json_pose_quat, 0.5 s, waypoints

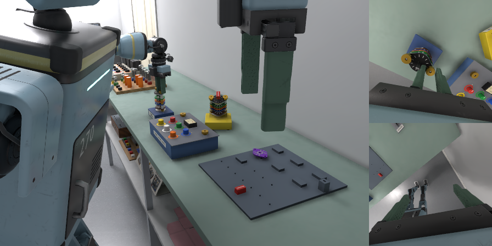R 397 -312 442, 0 0 -100, 0 -100 0, 110. L 175 770 146, 1 0 -100, 67 -74 1, 25. Base. Camera 325 -639 547, -3 93 -37, 100 2 -4
{"right": {"position": [0.397, -0.312, 0.442], "rotation": [0.000, 1.000, 0.000, 0.000], "gripper": 0.110}, "left": {"position": [0.175, 0.770, 0.146], "rotation": [0.003, 0.934, 0.358, 0.003], "gripper": 0.025}, "base": [0.000, 0.000, 0.000]}

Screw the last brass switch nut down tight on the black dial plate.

{"right": {"position": [0.397, -0.312, 0.441]}, "left": {"position": [0.174, 0.771, 0.146], "rotation": [0.003, 0.616, 0.788, 0.000]}}
